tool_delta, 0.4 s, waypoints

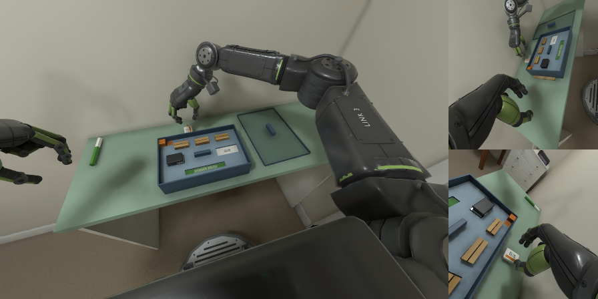R -137 365 434, -2 100 10, -96 1 -27, 37, tips 15 21 124, 23 74 125, 6 73 125, -10 40 66, -21 39 59. L -354 260 157, 1 100 0, -47 1 -88, 37, tips 15 -21 124, 24 -73 125, 6 -73 125, -10 -40 66, -22 -39 60. Base. Head -15 52. Camera 1262, 0 79 62, 100 0 0

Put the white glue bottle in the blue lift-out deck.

R484509552499499499504t500497500i500501500m500501500r500500501l500500501 L501500499500500500499t500500500i500500500m500500500r500500500l500500500 B500501500
